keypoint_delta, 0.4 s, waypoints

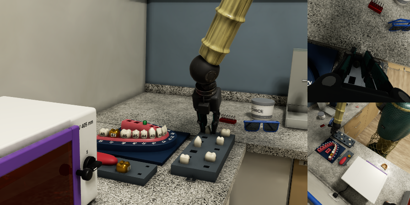R 194 323 1085, 19 86 47, 93 0 -37, 25. Base. Camera 380, 1 23 97, 100 -2 0

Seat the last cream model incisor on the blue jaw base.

R499499501 B500500500
